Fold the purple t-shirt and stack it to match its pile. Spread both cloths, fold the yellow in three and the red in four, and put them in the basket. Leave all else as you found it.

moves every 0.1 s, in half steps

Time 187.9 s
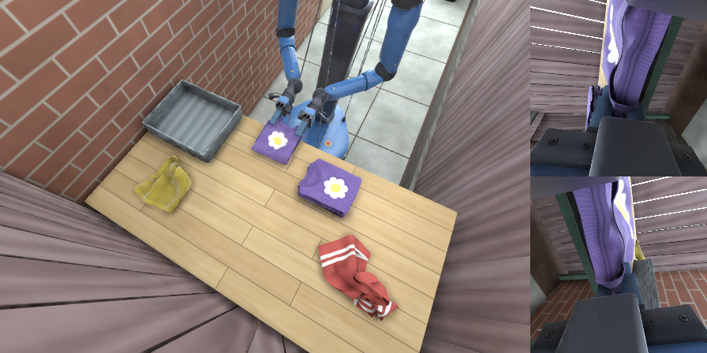C566 R496739426450518415491402484011e516712553 L526739408450518415509598516019e630713480

R500498500500500500494
R500500500500500500494 L500500500500500500494
L500500500500500500494
L500500500500500500494
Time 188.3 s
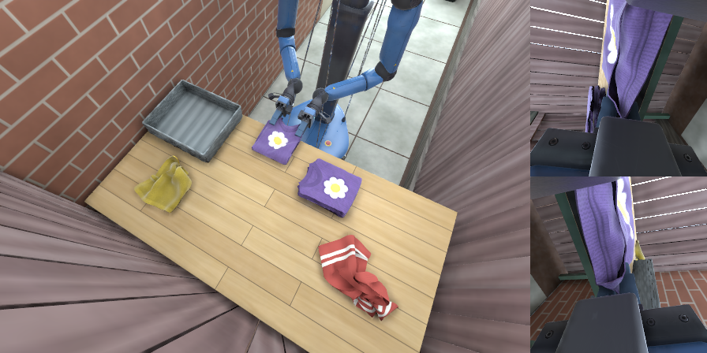C566 R496739426450518415491402484008e516712553 L526739408450518415509598516009e630713480

L500500500500500500495
L500500500500500500495
L500498500500500500495
R500498500
hold
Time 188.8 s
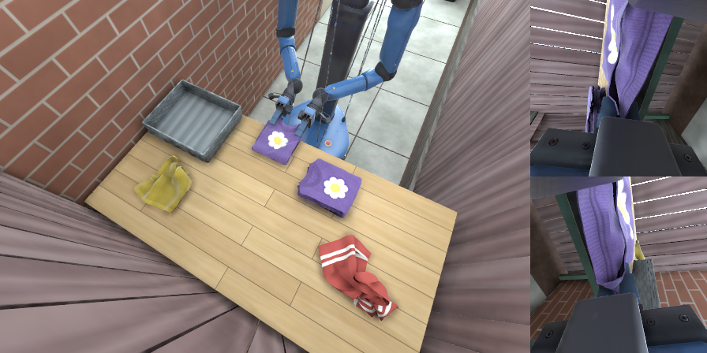C566 R496739425450518415491402484008e516712553 L526739408450518415509598516009e630713480

hold
hold
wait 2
R498486496505500497500 L498486496504500498500
R495472491509500495500 L496472493507500496500
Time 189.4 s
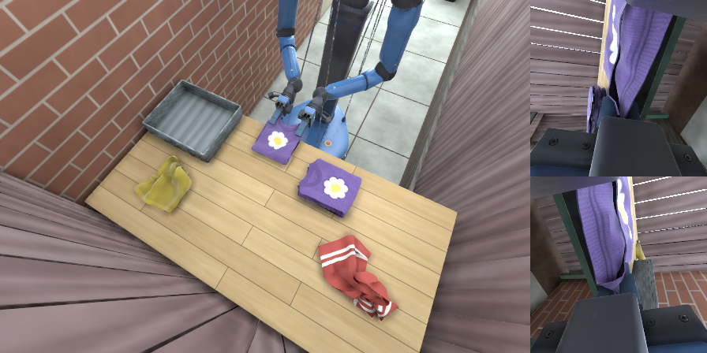C566 R496737425450521416490402482008e517712553 L525737407450520416510598518009e630713480

R494466489508500493500 L494466489511500494500
R493466490508500493500 L494466489510500493500
R493466492511500494500 L495466491508500493500
R495468491511500494500 L495468491509500495500
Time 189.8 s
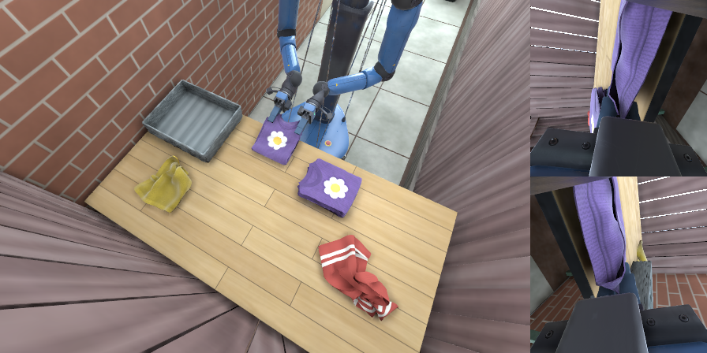C566 R495729423451529418485404475008e518712551 L524729405451529418515596524009e629713480

R495468491511500494500 L494468489511500494500
R495470491509500495500 L495470491511500494500
R497480495505500497500 L495480496
hold
